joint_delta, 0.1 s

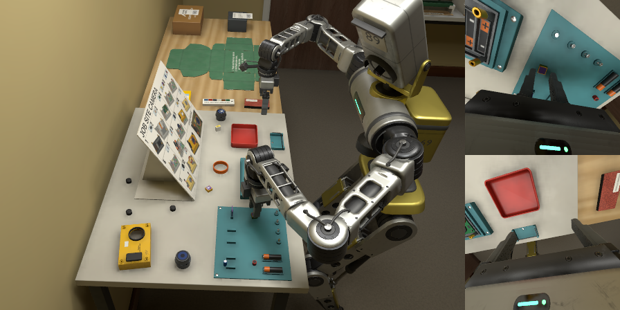R joints 97 68 -93 123 -86 92 -126, 362 -270 124, 1 0 -100, 1 -100 0, 110. L joints 73 48 -81 114 78 -91 -98, 396 175 38, 0 0 -100, -28 96 0, 28. Torso joints 377. Base. Camera 476 947 942, 0 -75 -67, -100 -3 4

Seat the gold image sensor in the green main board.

L489498491496487513467500 B500500500
